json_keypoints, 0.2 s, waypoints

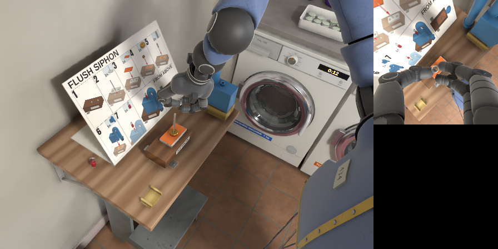R 575 -222 179, 29 -24 -93, -89 -41 -17, 5, tips 0 -16 158, 15 14 160, -15 9 159. Camera 406 398 828, 14 -64 -75, -95 -31 8
{"arm": {"points": [540.4, -192.8, 290.1, 586.0, -216.9, 181.0, 563.9, -227.2, 176.9], "thumb": [0.0, -15.8, 158.3], "index": [15.2, 13.7, 160.5], "middle": [-15.2, 9.2, 159.0]}}

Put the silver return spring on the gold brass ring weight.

{"arm": {"points": [536.3, -172.3, 296.9, 582.2, -193.2, 187.5, 564.1, -203.6, 183.9], "thumb": [0.0, -14.1, 157.6], "index": [15.2, 9.8, 158.5], "middle": [-15.2, 9.3, 159.0]}}
